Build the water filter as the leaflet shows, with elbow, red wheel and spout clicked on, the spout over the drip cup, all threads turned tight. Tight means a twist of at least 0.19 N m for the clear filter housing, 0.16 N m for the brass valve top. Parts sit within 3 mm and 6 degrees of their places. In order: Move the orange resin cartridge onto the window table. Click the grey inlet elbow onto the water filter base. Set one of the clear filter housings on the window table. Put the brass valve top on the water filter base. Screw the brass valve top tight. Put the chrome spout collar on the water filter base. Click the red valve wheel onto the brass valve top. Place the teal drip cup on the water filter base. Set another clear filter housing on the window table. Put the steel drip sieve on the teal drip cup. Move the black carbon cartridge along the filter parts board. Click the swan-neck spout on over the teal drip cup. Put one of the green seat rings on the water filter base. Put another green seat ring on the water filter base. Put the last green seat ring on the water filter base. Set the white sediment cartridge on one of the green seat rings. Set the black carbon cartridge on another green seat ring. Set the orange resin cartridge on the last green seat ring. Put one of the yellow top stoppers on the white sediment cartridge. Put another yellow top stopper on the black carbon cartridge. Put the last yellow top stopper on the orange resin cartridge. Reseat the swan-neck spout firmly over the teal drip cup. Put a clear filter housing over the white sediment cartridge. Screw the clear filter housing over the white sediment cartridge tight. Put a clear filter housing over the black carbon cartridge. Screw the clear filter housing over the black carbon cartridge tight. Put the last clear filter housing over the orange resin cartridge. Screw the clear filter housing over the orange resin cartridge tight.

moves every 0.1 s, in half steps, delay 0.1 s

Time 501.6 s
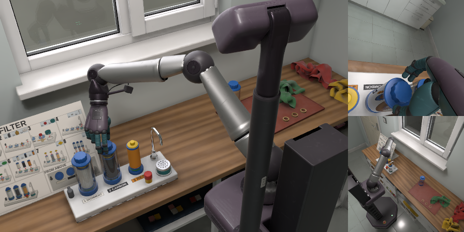C538 R432713490500600501499501400055t515512624i523582626m506582626r490540566l479539560e513643494

hold
hold
hold
Rt500505500i500495500m500495500
R503500498
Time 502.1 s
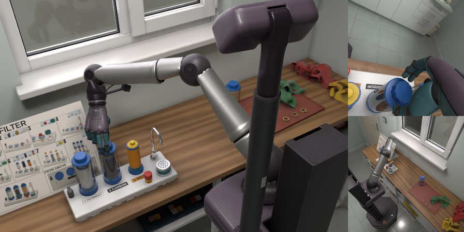C538 R432713490500600500505500400055t515512624i523582626m506582626r490540566l479539560e510646494

Rt500505500i500495500m500494500
R502502499t500504500i500495500m500494500
R502502499t500504500i500495500m500494500
Rt500504500i500495500m500494500
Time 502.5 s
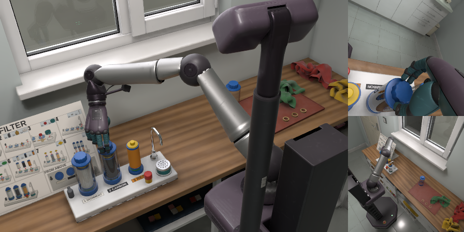C538 R432713490500600500504500400042t515518624i523575626m506574626r490540566l479539560e510646494

R504502500t500504500i500495500m500494500
R504502500500504500500t500499500i500494500m500499500
R503502501500530500500t499500500i500499500m500498499
R503502501500560500500t500507499i500498499m500496498r500500499l500500499
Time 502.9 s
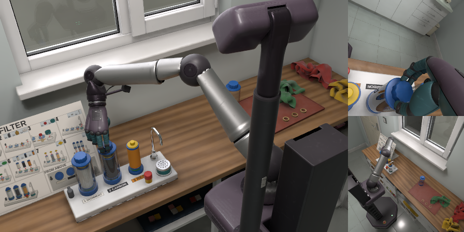C538 R432714490500600500503500400037t515519625i524570626m506571626r490540566l479539560e511645494

R503500501500596500500t501514498i499496499m500493498r500500497l500500497e570428482
R502498499501622502500t502517496i499492498m500491497
R502498499501640502500r500500497l501500497
R502498499501646502500t502517496i499492498m499491497r500500497l501501498
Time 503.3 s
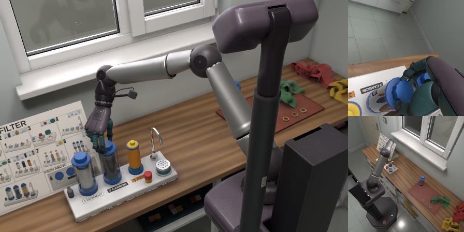C538 R432714490501600500458501409035t515521624i524570625m506570625r490540564l479539557e520636492

R503500501501648502500m499491498l501501498
R504500500501642502500r500500497l500500498
R504500500501624502500t502517497l500500498
R504500500501602502500r500501497l500500498
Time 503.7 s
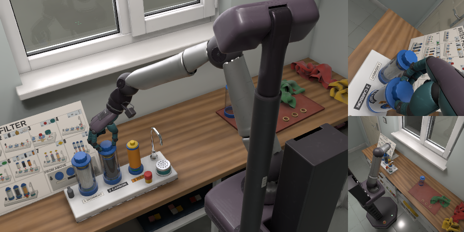C538 R432714490501600500404501472034t515520624i524569625m506570625r490540561l479540555e530621476

R504500500501586502500
R504500500501578502500r500501498l500501498
R503500498500578500500
R503500498502578499500r500501498
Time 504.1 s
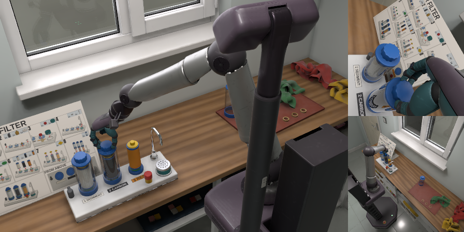C538 R432715490500600499404500528034t515521624i524570625m506570625r490541558l479540553e528616457

R503500498502580499500e455516387
R503500498502588499500
R502500499502602499500r499501499l500501499
R502498499502618499500
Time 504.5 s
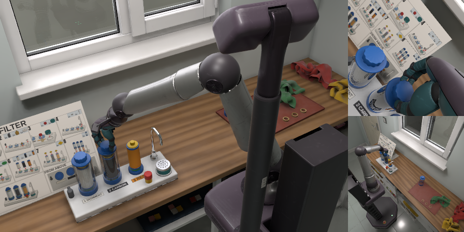C538 R432715490500600499427501568034t515521624i524570625m506570625r490542556l478541551e522618439

R502498499502632499500
R502498499503640501500
R503498498503644498500
R503498498502646499500
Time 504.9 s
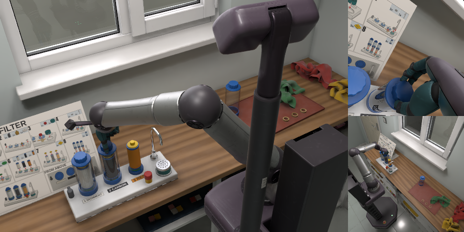C538 R432715491499600499492501600034t515520625i524569625m506569625r490543556l478542551e508630421

R503498498502646499500
R503498498500640500500
R503498496499618498500
R503498498499588498500
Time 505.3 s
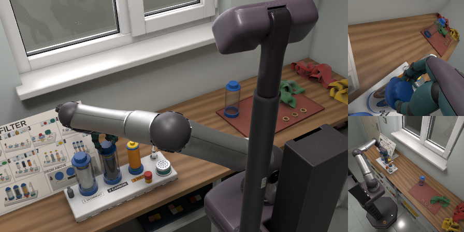C538 R432715491499600501576501564034t514520624i524569625m506570626r490543556l478542551e487650427

R503498498499550498500
Rt504517496r500501500
R501498497
hold
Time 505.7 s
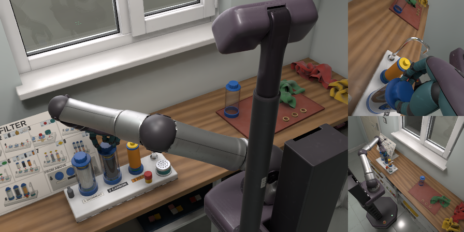C538 R432715491500600501592500540034t514520624i524569625m506570626r490543556l478542551e484654432

hold
R502496499t503515497m500492498
Rt501507499i500497499m500496499
R502494499t500499500i500501500m500501500
R502494499500496500500t500497500i500502500m500502500
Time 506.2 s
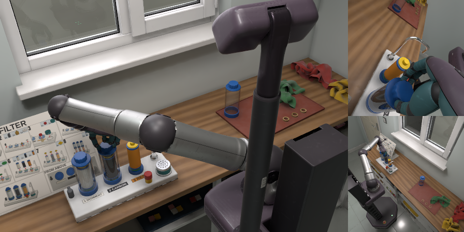C538 R432715490500600500592500539035t515520624i524570625m506571626r490543556l478542551e484655432

R502492499500472500500t500495500i500504500m500504500
R502492499500440500500t500490500i500511500m500512499r500499502l500499501
R503492498500404500500t500493500i500510500r500498506l501498505
R503494498500378500500t500496500i500506500m500507499r500499504l500498504e575422421
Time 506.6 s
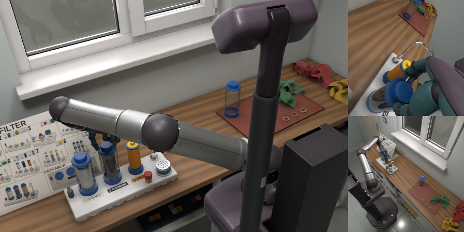C538 R432714491500600500582500557050t515513625i524578625m506579626r490543557l478541551e486652429

R503496498500362500500m501501500r500498506l501499506
R503498498500356500500r500499505
R503500496502356499500l501499504
R504500495503356501500l500500502
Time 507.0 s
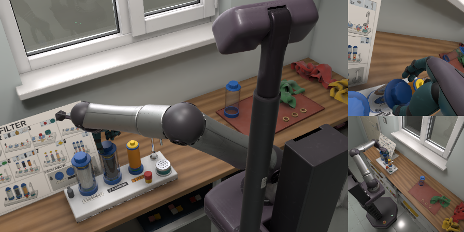C538 R432713491500600499516501599056t515511624i524581625m507583625r490540564l479540558e500637419

R503500494501362502500r500500501
R504500495499370503500r500500501l500500501
R503498496501386502500
R502496499502402503500
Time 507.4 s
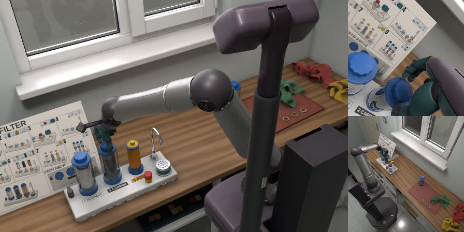C538 R432714490501600498440502580056t515511624i524581625m507582625r490540566l478539559e517621430

R502494499502414503500
R502494499499422503500
R504494500499424503500
R504496500499422503500
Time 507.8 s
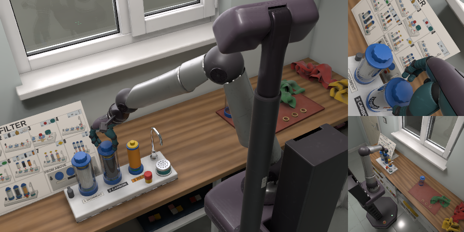C538 R432714490501600500407501536056t515511624i524581625m507582625r490540566l478539560e528616454

R503496501499422503500
R502494499497416502500
R501494497497398502500
R502494499497376502500e492558626
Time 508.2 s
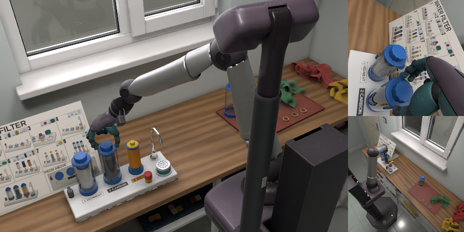C538 R432714490502600501401502486056t515511624i524581625m507582625r490540566l478539560e531619472

R503496501497362502500
R503496501497356502500
R505496502497356502500
R506498503496360500500
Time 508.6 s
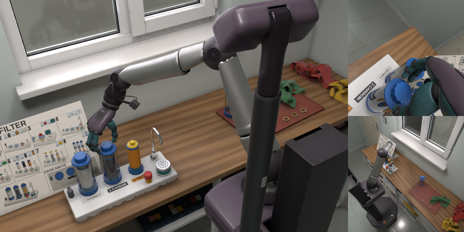C538 R432714490501600501435501424056t515511624i524581625m507582625r490540566l478539560e527628487

R506498503497382499500
R505500502497410499500
R506500499499446498500
R506500499499474498500
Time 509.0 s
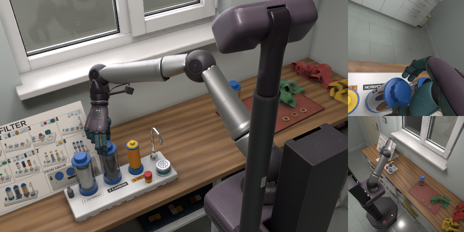C538 R432713490499600500495500400056t515511624i524581625m507582625r490540566l478539560e514643495

R504498500
hold
hold
Rt500501500i500499500m500499500
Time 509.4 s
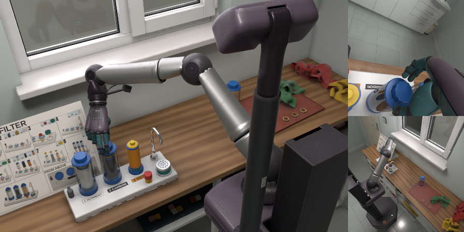C538 R432713490500600500502500400056t515511624i524581625m507582625r490540566l478539560e512646496

R503500498t500505500i500495500m500495500
hold
R502502499t500505500i500495500m500495500
R502502499t500504500i500495500m500495500
Rt500504500i500495500m500495500
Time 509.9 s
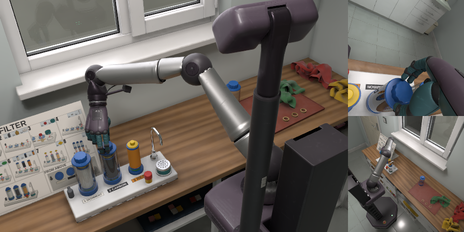C538 R432714490500600500502500400046t515516624i524577625m507578625r490540566l478539560e512646496

R503502498t500504500i500495500m500495500
Rt500504500i500495500m500495500
R504502500500504500500t500499500i500495500m500495500
R503502501500530500500t500502500i500499500m500499500
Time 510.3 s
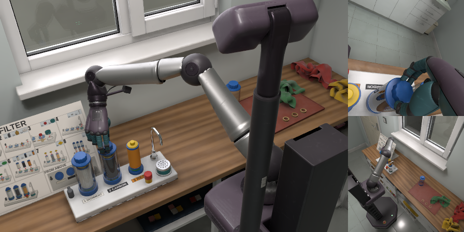C538 R432714490500600500502500400037t515519625i524571625m507572626r490540566l478539560e511646496

R503502501500562500500t501509498i499498499m500497498r500500498l501500498
R503500501501598502500t501516497i499496499m499495498r500500497
R502498499501622502500t502517496i499493498m499492497l501500497
R501498497501638502500i499492499r500500497l501500497e580400435
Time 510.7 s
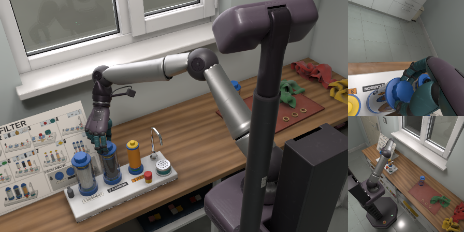C538 R432715490501600500472500404035t515521624i524571625m507571625r490540564l479539558e518640495

R502498499500642500500t501514497m500492498r500500497
R502498499501642502500t502516497l501500498
R503500501501636502500r500500497l500500498
R503500501501618502500l500500498
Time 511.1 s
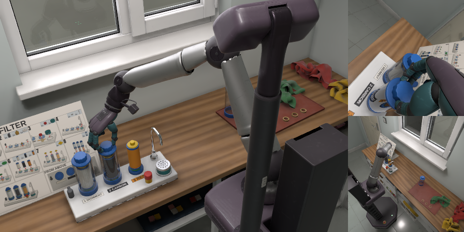C538 R432715490501600500411501455034t514520624i524569625m506570625r490540561l479539555e530624482

R503500501501600502500i499493498r500501497l500500498
R503500501503584501500
R504500500502578499500r500501498l500501498
R503498498502576499500e468496394
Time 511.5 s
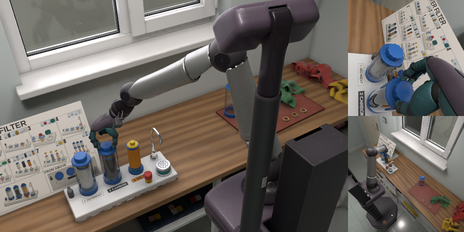C538 R432715490500600499402500518034t515521624i524570625m506571625r490541558l479539553e530616463

R503500498502578499500
R502500499502578499500r500501499l500501499e460512399
R502500499502586499500
R503500501503604498500
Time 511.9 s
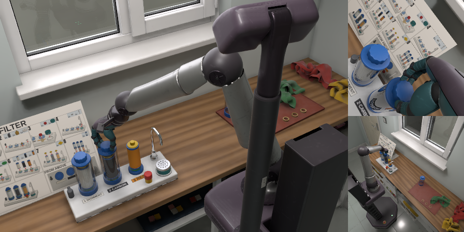C538 R432715490500600498423501564034t515521624i524570625m506571625r490542557l478541551e522617441

R503498501503622498500r499501499l500501500
R502498499503636498500
R502498499503642498500
R502498499503646496500
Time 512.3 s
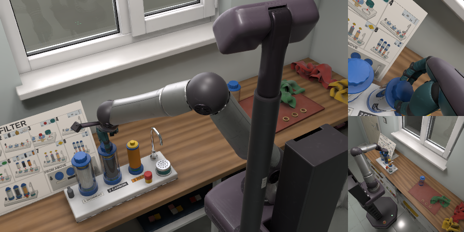C538 R432715490499600498474501597034t515520624i524570625m506570625r490542556l478542551e513624427

R502498499501646497500
R503498498501646497500
R503498498501638497500
R503498496500616496500
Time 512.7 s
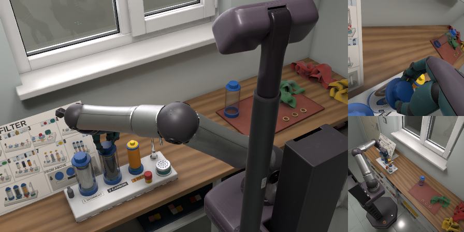C538 R432715491498600500565501576034t514520624i524569625m506571625r490543556l478542551e491646426

R503498496498586497500
R503498496499550498500
hold
hold
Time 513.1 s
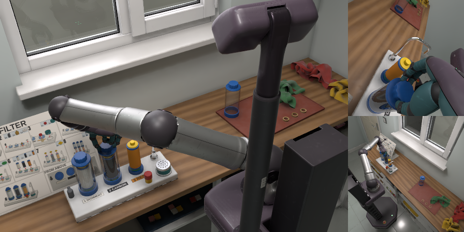C538 R432715491499600501592500539034t513521624i524569625m506571625r490543556l478542551e485653434

hold
Rt505516497
Rt504515497m500493498
Rt501506499i499497499m500497499
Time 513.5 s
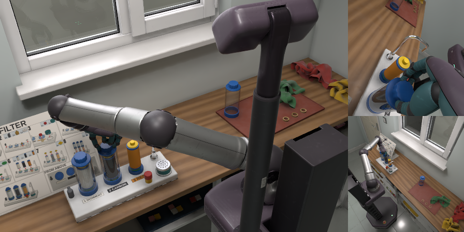C538 R432715491500600501593500536034t514521624i524570625m506571625r490543556l478542551e484653435

R502496499t499499500i500501500m500501500
Rt499497500i500502500m500502500
R503494498t499495500i500504500m500504500
R503492498500480500500t500490500i500511500m500510500r500498502l500499501
R503492498500450500500t501493500r500498506l500500503
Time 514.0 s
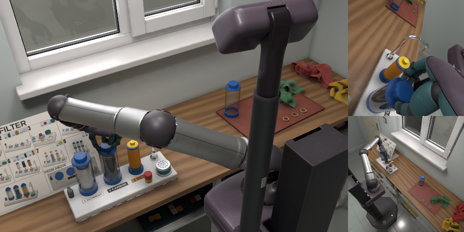C538 R432715490500600501593500536040t514518624i524573625m506574626r490543556l478542551e484653435

R503492498500414500500t501496500i500506500m500506500r500500505l500499503
R503494498500386500500r500500503l501498506
R502496499500368500500r500500502
R502498499500358500500r500500502l501500503
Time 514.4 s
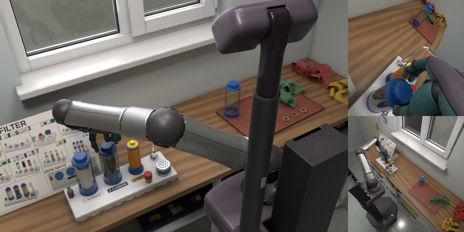C538 R432714491499600500564501577056t515511624i524582625m506582626r490541561l478540556e495641424

R503498498502356499500r500500502l501500502
R503498496502356499500r500500502
R503500494503360501500r500500502
R502500495501366502500r500500502l500500501
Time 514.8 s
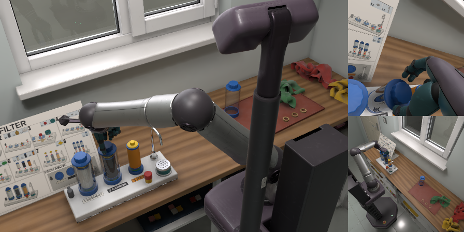C538 R432714491500600499495501600056t515511624i524582625m506582626r490541564l479539559e508628424

R504500495499378503500
R503496498501396502500r500499501
R503494498502412503500
R502494499500422504500
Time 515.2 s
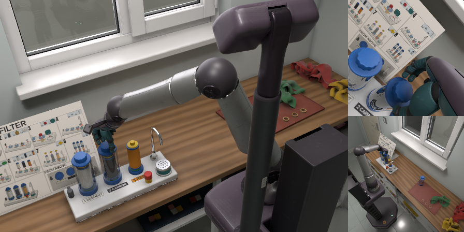C538 R432715490501600499429502571056t515511624i524582625m506582626r490541565l479539560e522617440

R502496499499424503500e538494600
R503496501499424503500
R503496501499422503500
R503496501498420501500
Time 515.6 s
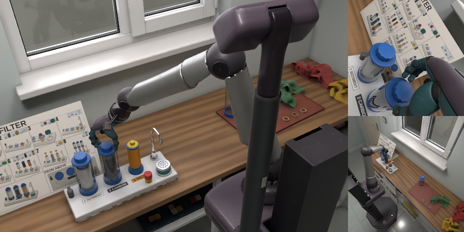C538 R432715490501600500404501526056t515511624i524582625m506582626r490540566l479539560e530616461

R502494499498404501500
R502494499497386502500e505550628
R502494499497370502500
R503494501495362503500
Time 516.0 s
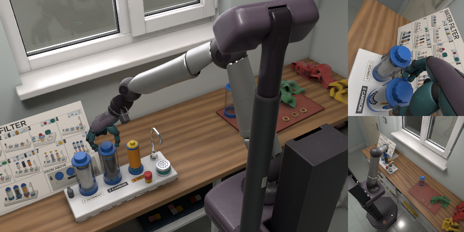C538 R432714490502600501405502469055t515511624i524582625m506582626r490540566l479539560e531623481

R503496501497358502500
R505498502497358502500
R506498503498374501500
R505498502497400499500
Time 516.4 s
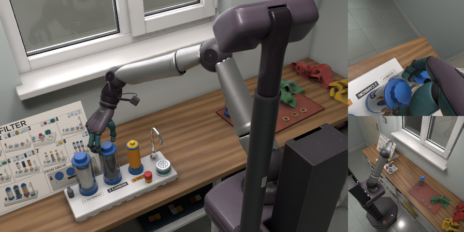C538 R432714490500600501450501414055t515511624i524582625m506582626r490540566l479539560e524635494

R505498502497436499500
hold
R504498500499488498500
hold
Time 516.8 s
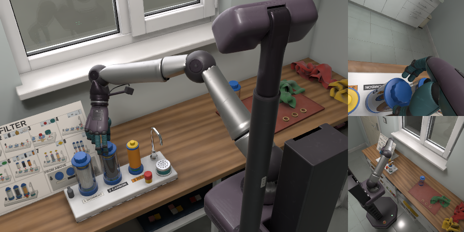C538 R432714490500600500494500400055t515511624i524582625m506582626r490540566l479539560e514645497

hold
hold
R503500498t500505500i500495500m500495500
R503502498
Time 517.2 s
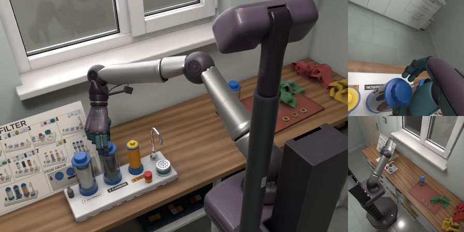C538 R432714490500600500495500400055t515511624i524582625m506582626r490540566l479539560e514645497

Rt500505500i500495500m500495500
R503502501t500504500i500495500m500494500
R503502501t500504500i500495500m500494500
Rt500504500i500495500m500494500
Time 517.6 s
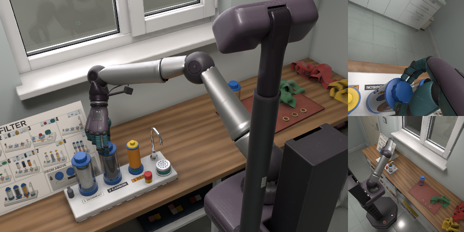C538 R432715490501600500495500400042t515517624i524575625m506575626r490540566l479539560e513646497

R503502498t500504500i500495500m500494500
R503502498500504500500t500504500i500495500m500499500
R502502499500528500500t500502500i499499500m500498499
R503500501500560500500t501509498i499498499m500496498r500500499l500500499
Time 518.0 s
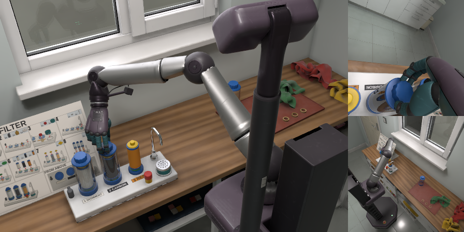C538 R432715490501600500493500400036t515519625i524570625m506571626r490540566l479539560e514646497

R502500499501596502500t502515497i499495499m500493498r500500497l501500497
R503500498501620502500t502516497i499493499m500492498
R503498498501636502500t502516497i499492499m500491498r500500497
R503500498500640500500r500500497l501500498
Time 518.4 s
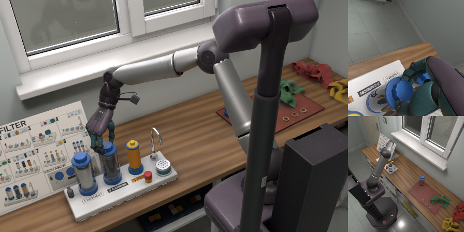C538 R432715490501600500441501419034t515521624i524570625m506570625r490540563l479539557e524636495

R503500501500636500500l501500498
R503500501501630502500r500500497l500500498
R504500500501616502500t503517496r500501497l500500498
R504500500501598502500
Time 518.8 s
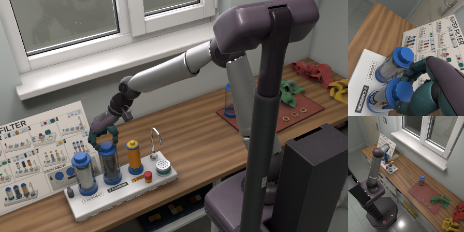C538 R432715490501600500401501486034t514521624i524570625m506570625r490540560l479539555e532621478

R503500498501584502500r500501498l500501498
R503500498502578499500
R503500498502578499500e463496392
R503500498502578499500t502516497r500501498l500501499
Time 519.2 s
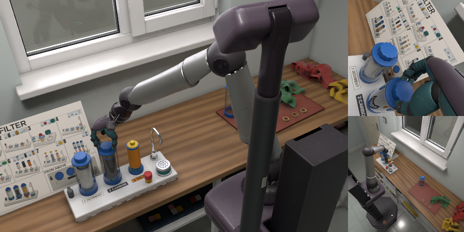C538 R432715490500600499407500537034t515521624i524570626m506570625r490541558l478540552e528616458

R502500499502578499500
R502500499502588499500
R502500499503608496500r500502499l500501499
R502498499503628496500
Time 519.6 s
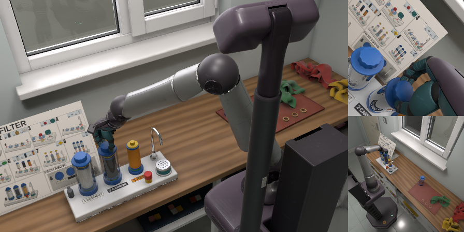C538 R432716490499600498436501576034t515521624i524570626m506570625r490542556l478541552e522617441

R502498499503638498500
R502498499503642498500
R502498499503642498500
R502498499501642497500
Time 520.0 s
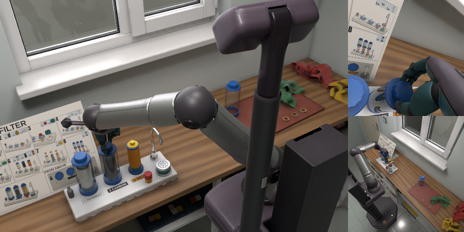C538 R432716491499600499511501599034t515520624i524569626m506570625r490543555l478542551e507629424

R503498496501642497500
R503500496499632498500
R503500496499610498500
R503498496499578498500t505517496i499494498
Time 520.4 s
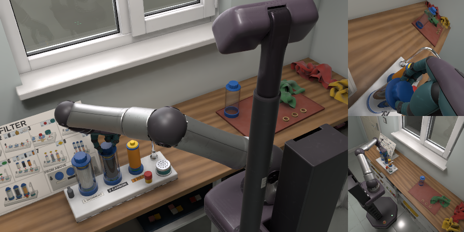C538 R432716491499600501580501561034t513520624i524569626m506570626r490543555l478542551e490646427

R501498497499544498500
hold
R502498499
hold
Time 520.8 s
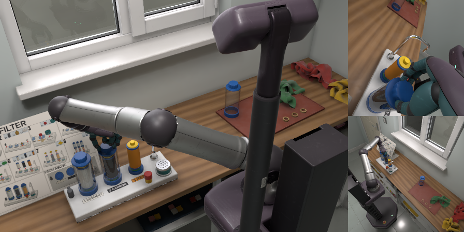C538 R432716490499600501593500537034t514521624i524570625m506570626r490543555l478542551e485653435

hold
Rt502509498i500496499m500495498
R502496499t500501500i500499500m500499500
R502494499t500498500i500502500m500502500
R502494499499494498500t500496500i500504500m500504500
R502492499499470498500t501492500i500510500m500511500r500499502l500499501
R503492496500440500500t501491500i500510500m500511499r500498504l500498504
